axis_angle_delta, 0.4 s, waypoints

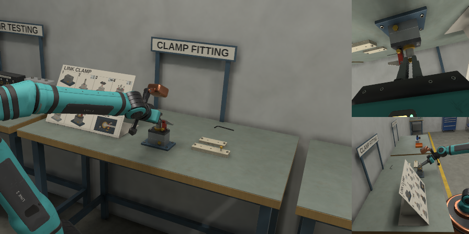R 526 -117 979, 84 -1 -55, 1 100 0, 10. Camera -683 -714 1482, 87 36 -34, 40 -91 5

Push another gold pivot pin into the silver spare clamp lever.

position: 0.5 0.0 0.0; rotation: -0.28 -0.89 -0.37 0.1; gripper: 0.0
